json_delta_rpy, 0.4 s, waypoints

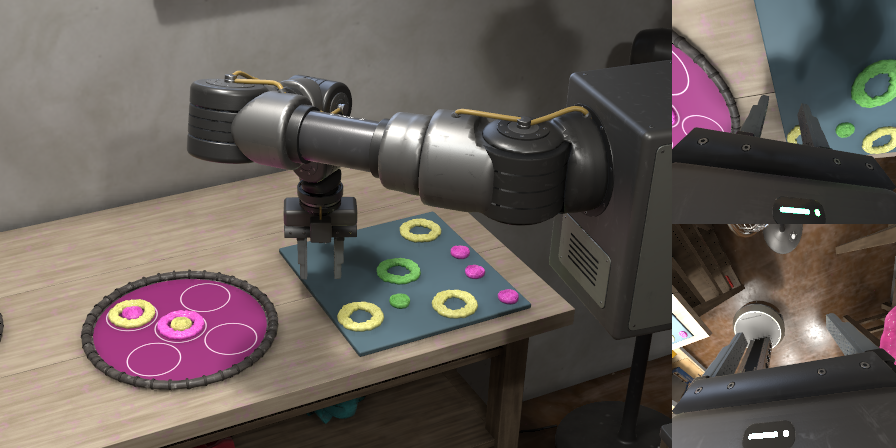R 448 -379 327, 0 0 -100, 0 -100 0, 110. L 474 383 51, 1 1 -100, -26 -96 -1, 42. Camera -932 779 1010, 82 -25 -51, -29 -96 -1

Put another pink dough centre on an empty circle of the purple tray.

{"right": {"position": {"x": 0.1, "y": 0.0, "z": 0.0}, "rotation": {"roll": 0.0, "pitch": 0.0, "yaw": -0.1}}, "left": {"position": {"x": -15.4, "y": -150.5, "z": -0.5}, "rotation": {"roll": -0.3, "pitch": 0.5, "yaw": -15.7}}}
